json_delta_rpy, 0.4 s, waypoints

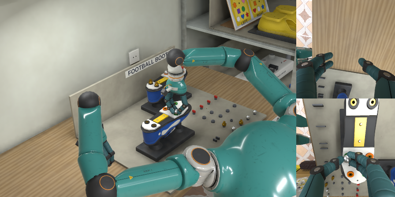R 467 50 174, 1 -1 -100, 95 32 0, 8, tips 0 -12 145, 12 12 147, -12 15 146. L 349 458 177, 0 -1 -100, 91 41 0, 62, tips 0 40 145, 12 -39 146, -12 -39 147. Base. Camera -741 850 1076, 76 -42 -50, -51 -86 -5

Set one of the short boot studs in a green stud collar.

{"right": {"position": {"x": 0.8, "y": 3.0, "z": -1.1}, "rotation": {"roll": 0.3, "pitch": 0.1, "yaw": -49.9}, "grip": 0.00, "thumb": {"thumb_x": 0.0, "thumb_y": 7.2, "thumb_z": -3.0}, "index": {"index_x": 0.0, "index_y": -4.0, "index_z": -2.0}, "middle": {"middle_x": 0.0, "middle_y": -8.2, "middle_z": -2.9}}, "left": {"position": {"x": 0.2, "y": 0.0, "z": -0.2}, "grip": 0.50, "thumb": {"thumb_x": 0.0, "thumb_y": 0.3, "thumb_z": 0.0}, "index": {"index_x": 0.0, "index_y": -0.4, "index_z": 0.0}, "middle": {"middle_x": 0.0, "middle_y": -0.4, "middle_z": 0.0}}, "base": {"forward": 0.2, "left": -0.2, "turn_left": 0.0}}
